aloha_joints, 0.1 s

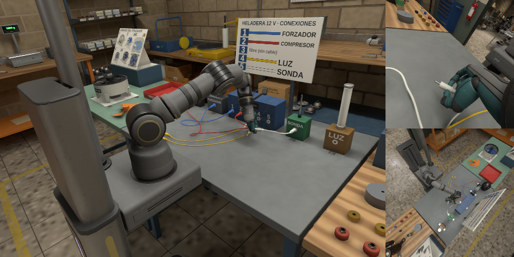R joints 21 66 48 67 117 -98 9, 528 -57 53, 24 -24 -94, -88 -45 -11, 3, tips 14 27 91, 16 48 91, 5 37 53. Torso joints 553. Base. Camera -266 -611 573, 56 69 -46, 74 -67 -9
[0.375, 1.145, 0.843, 1.178, 2.046, -1.713, 0.164, 0.04, 0.014, 0.027, 0.091, 0.016, 0.048, 0.091, 0.005, 0.037, 0.053, 0.553, 0.000, 0.000, 0.000]

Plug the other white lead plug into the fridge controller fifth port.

[0.397, 1.099, 0.852, 1.283, 1.949, -1.602, 0.020, 0.00, 0.015, 0.031, 0.089, 0.016, 0.044, 0.089, 0.005, 0.037, 0.054, 0.554, 0.000, 0.000, 0.000]
